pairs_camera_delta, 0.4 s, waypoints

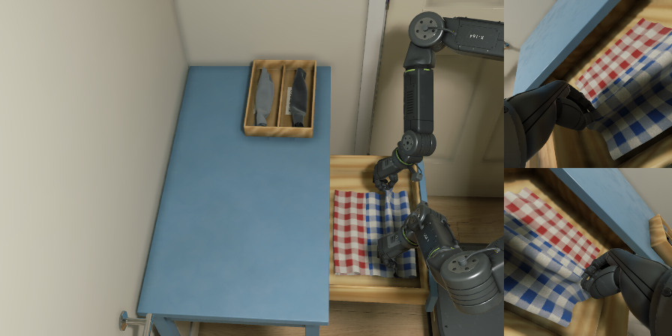R 393 56 1689, 27 61 75, -95 5 31, 0, tips 14 39 101, 18 49 105, 3 46 104, -11 44 102, -23 46 92. L 376 234 1559, 28 59 76, 96 -10 -27, 0, tips 14 -37 102, 17 -49 106, 4 -47 105, -11 -42 102, -23 -44 92. Base. Camera 2154, -8 -60 -79

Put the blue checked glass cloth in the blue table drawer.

R: position x=-27 y=+13 z=+22 rotation rx=-0.8 ry=+4.0 rz=-3.0 thumb thumb_x=+0 thumb_y=+8 thumb_z=-4 index index_x=-1 index_y=-8 index_z=-3 middle middle_x=+0 middle_y=-1 middle_z=+0 ring ring_x=+0 ring_y=+1 ring_z=+0 little little_x=+0 little_y=+0 little_z=+0 | L: position x=-26 y=+13 z=+21 rotation rx=-0.5 ry=+3.9 rz=-2.9 thumb thumb_x=+1 thumb_y=-11 thumb_z=-5 index index_x=-1 index_y=+11 index_z=-4 middle middle_x=+0 middle_y=+4 middle_z=-2 ring ring_x=+0 ring_y=+0 ring_z=+0 little little_x=+0 little_y=+0 little_z=+0
